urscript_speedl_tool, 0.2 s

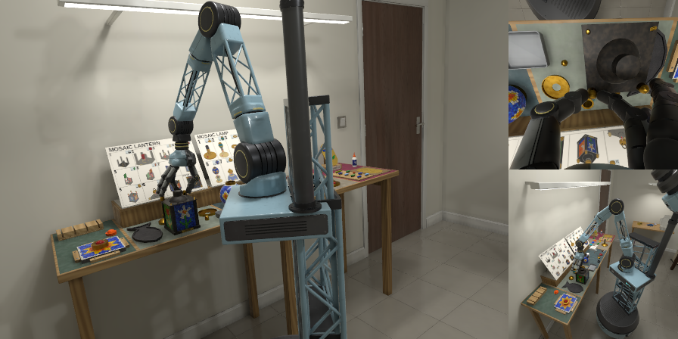R -342 348 1429, -8 100 -4, -88 -9 -47, 13, tips 0 -20 176, 30 104 172, 0 16 178, -30 103 172. Base. Camera 502, -2 20 98, 100 9 0

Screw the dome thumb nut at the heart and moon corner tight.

speedl(in_tool([0.000, -0.002, 0.000, 0.00, -0.13, 1.53]), a=5)
rq_move(255)
set_thumb([0.000, 0.000, 0.000])
set_index([0.000, 0.005, -0.003])
set_middle([0.000, 0.000, 0.000])
set_ring([0.000, -0.006, 0.001])
set_base([0.000, 0.000, 0.00])
